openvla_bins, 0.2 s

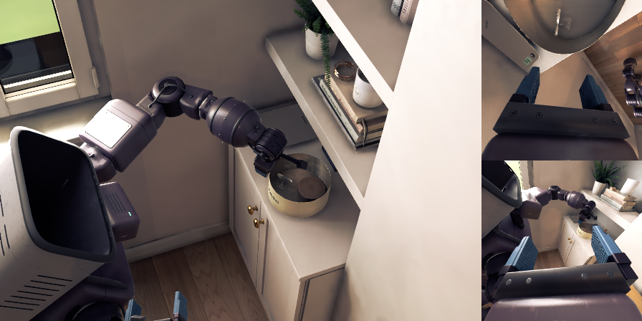R -171 297 1296, 2 -73 68, 94 -22 -27, 94. L 85 4 1914, 0 29 96, -54 80 -24, 70. Camera 2424, 1 -63 -78

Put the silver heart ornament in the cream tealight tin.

done
